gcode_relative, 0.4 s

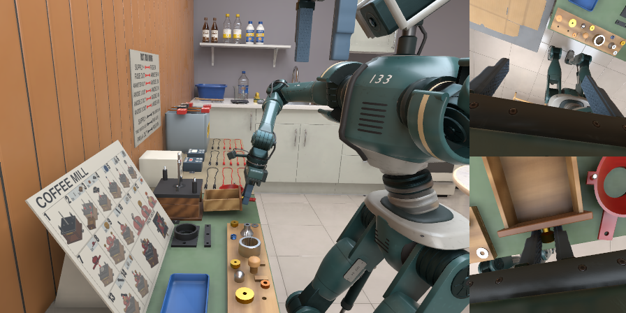R 325 -285 804, 23 -3 -97, -13 -99 0, 19. L 350 261 1248, 0 0 -100, 0 -100 0, 110. Base. Camera 533 688 1224, -16 -95 -26, -99 16 3

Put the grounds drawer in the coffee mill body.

T1 G91 G1 X6.6 Y-0.5 Z-3.3 A0.0 B0.0 C0.0 S0.0
